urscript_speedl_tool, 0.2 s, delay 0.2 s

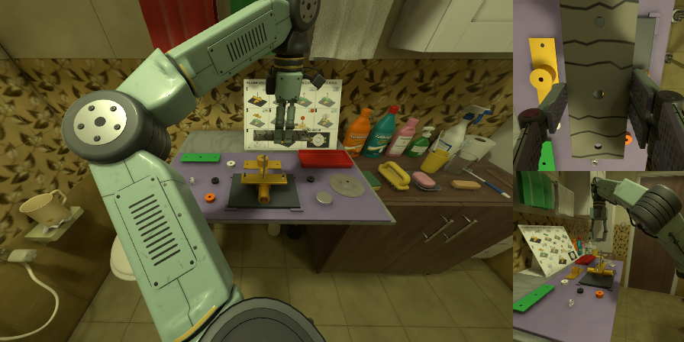R 69 220 428, 0 100 -1, -1 -1 -100, 55. Base. Camera 439, 0 65 76, 100 0 0

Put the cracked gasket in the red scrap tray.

speedl(in_tool([0.192, -0.131, 0.000, 0.00, 0.00, 0.00]), a=5)
rq_move(173)
set_base([0.000, 0.000, 0.00])
